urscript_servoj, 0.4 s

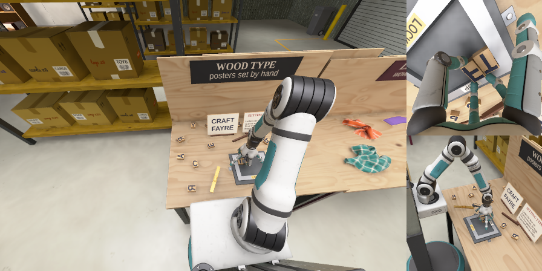R joints 22 30 126 0 24 -20, 445 -151 40, 0 0 -100, 100 -3 0, 50, tips 0 -33 146, 102 -33 138, 19 27 147, -20 27 147, -101 -33 138. Torso joints 743. Base. Camera 19 177 835, 64 -7 -77, -11 -99 0
servoj([0.3763, 0.5282, 2.1905, -0.0008, 0.4249, -0.3493])
rq_move(174)
set_thumb([0.000, -0.033, 0.146])
set_index([0.102, -0.033, 0.138])
set_middle([0.019, 0.027, 0.147])
set_ring([-0.020, 0.027, 0.147])
set_little([-0.101, -0.033, 0.138])
set_torso([0.743])
set_base([0.000, 0.000, 0.0000])

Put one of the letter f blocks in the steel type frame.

servoj([0.3709, 0.5355, 2.1900, -0.0005, 0.4167, -0.3443])
rq_move(198)
set_thumb([0.000, -0.030, 0.145])
set_middle([0.018, 0.024, 0.145])
set_ring([-0.018, 0.024, 0.146])
set_little([-0.101, -0.033, 0.139])
set_base([0.000, 0.000, 0.0002])
